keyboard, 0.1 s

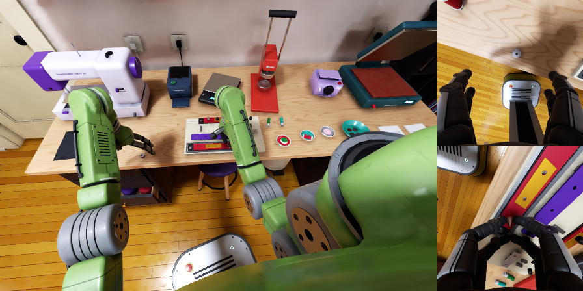R 55 638 441, 8 99 7, -61 0 79, 9, tips 18 -12 146, 18 13 146, -18 7 144, -18 -8 144. L -323 580 341, 0 100 0, 93 0 37, 126, tips 18 74 147, 18 -74 147, -18 -74 147, -18 74 147. Camera 675, 0 84 55, 100 0 0

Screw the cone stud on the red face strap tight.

R> s1 e3 x9
